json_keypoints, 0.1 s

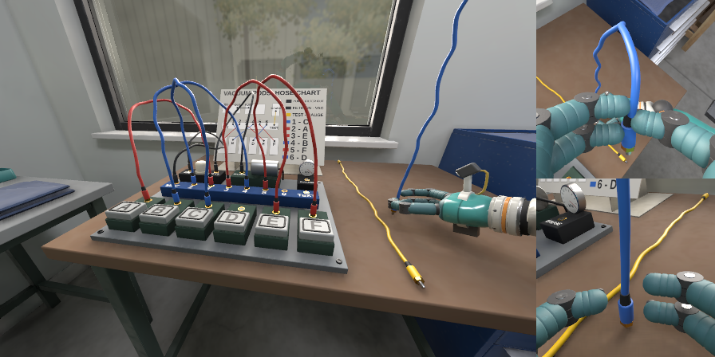R 572 -302 40, 83 48 -29, 49 -87 -7, 25, tips 0 -22 130, 12 20 130, -12 21 130. L 489 -235 462, 25 -65 -72, -86 -50 15, 2, tips 0 12 130, 12 -5 131, -12 -8 130. Base. Head 0 23. Camera 201 0 251, 92 0 -39, 0 -100 0
{"right": {"points": [473.0, -360.0, 74.7, 561.0, -282.1, 41.5, 583.1, -321.6, 38.4], "thumb": [0.0, -21.9, 129.7], "index": [11.5, 20.4, 130.4], "middle": [-11.5, 20.6, 130.4]}, "left": {"points": [459.6, -157.1, 548.9, 480.2, -239.9, 463.8, 498.6, -229.2, 460.6], "thumb": [0.0, 12.3, 130.1], "index": [11.5, -4.6, 131.1], "middle": [-11.5, -8.1, 130.3]}, "base": [0.0, 0.0, 0.000], "head": [0.000, 0.402]}

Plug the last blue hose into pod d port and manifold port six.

{"right": {"points": [475.8, -356.7, 74.7, 565.5, -280.7, 41.6, 586.7, -320.7, 38.5], "thumb": [0.0, -21.5, 130.2], "index": [11.5, 21.0, 130.3], "middle": [-11.5, 20.7, 130.3]}, "left": {"points": [459.6, -156.9, 549.0, 480.8, -239.4, 463.9, 498.0, -229.5, 460.9], "thumb": [0.0, 0.6, 122.2], "index": [11.5, 4.7, 125.4], "middle": [-11.5, 0.2, 125.7]}}
